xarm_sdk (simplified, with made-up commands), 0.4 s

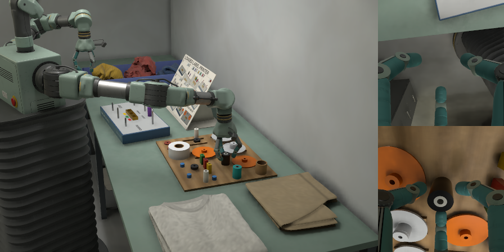R 548 -596 52, 5 -4 -100, -62 78 -7, 47, tips 0 -31 147, 27 16 147, -28 16 147. L 413 240 259, 0 0 -100, 0 -100 0, 61, tips 0 39 146, 33 -19 147, -33 -19 147. Base. Camera -625 -1699 866, 61 69 -40, 75 -66 0
right.set_servo_cartesian([548.3, -596.0, 51.8, -176.2, 0.7, -141.8])
right.set_gripper_position(280)
right.move_thumb(0.0, -31.0, 146.7)
right.move_index(26.8, 15.7, 146.7)
right.move_middle(-27.9, 16.2, 146.6)
left.set_servo_cartesian([413.1, 240.3, 259.2, -179.9, 0.1, 0.0])
left.set_gripper_position(365)
left.move_thumb(0.0, 38.6, 146.4)
left.move_index(33.4, -19.2, 146.7)
left.move_middle(-33.2, -19.3, 146.7)
base.move(0.0, 0.0, 0.0)

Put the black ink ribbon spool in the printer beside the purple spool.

right.set_servo_cartesian([548.4, -596.2, 47.6, -176.2, 0.7, -141.8])
right.set_gripper_position(191)
right.move_thumb(0.0, -22.8, 146.7)
right.move_index(19.5, 11.9, 146.7)
right.move_middle(-21.6, 12.5, 146.6)
left.set_servo_cartesian([413.0, 240.4, 259.2, -180.0, 0.1, 0.0])
left.set_gripper_position(366)
left.move_thumb(0.0, 38.9, 146.6)
left.move_index(33.8, -18.9, 146.8)
left.move_middle(-32.9, -18.9, 146.8)
base.move(-0.1, 0.0, 0.0)
